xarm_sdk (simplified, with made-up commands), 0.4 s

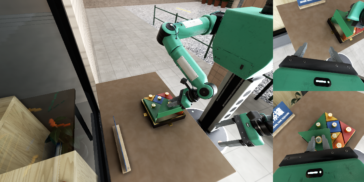R 534 41 145, 49 -48 -73, -69 -72 1, 24. L 457 299 189, 52 -38 -76, -59 -81 0, 80. Base. Camera 881 412 682, -25 -68 -68, -94 35 0
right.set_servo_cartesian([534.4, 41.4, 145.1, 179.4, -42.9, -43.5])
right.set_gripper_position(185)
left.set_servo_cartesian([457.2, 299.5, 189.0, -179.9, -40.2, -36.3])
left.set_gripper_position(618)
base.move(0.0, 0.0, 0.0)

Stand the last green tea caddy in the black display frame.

right.set_servo_cartesian([534.5, 40.4, 140.8, 179.4, -43.0, -43.5])
right.set_gripper_position(0)
left.set_servo_cartesian([457.8, 298.9, 189.0, -179.9, -40.2, -36.3])
base.move(0.0, -0.1, 0.0)
